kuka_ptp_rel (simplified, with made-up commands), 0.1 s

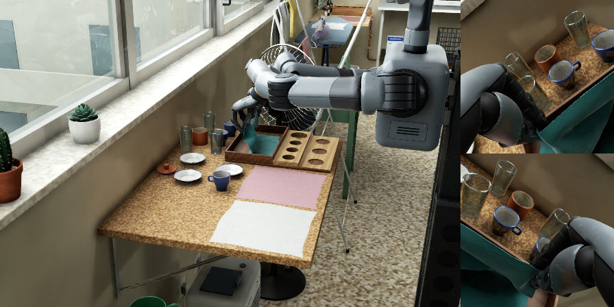R joints 12 61 -14 112 50 -65 30, 586 -344 110, -1 8 -100, 100 5 0, 0, tips 13 46 123, 24 49 125, 6 55 125, -13 48 121. L joints 84 13 -74 65 -130 69 -107, 589 -184 112, 0 -8 -100, -100 6 -1, 0, tips 7 -48 120, 23 -38 120, 6 -57 128, -13 -47 121. Torso joints 735. Base. Camera 91 1618 794, 27 -88 -39, -96 -29 0

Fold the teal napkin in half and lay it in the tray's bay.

R: PTP_REL {A1 1.08, A2 -0.27, A3 -0.25, A4 -0.86, A5 0.10, A6 0.03, A7 -0.25}
L: PTP_REL {A1 0.26, A2 -0.12, A3 0.33, A4 -1.20, A5 0.23, A6 -0.64, A7 -0.96}
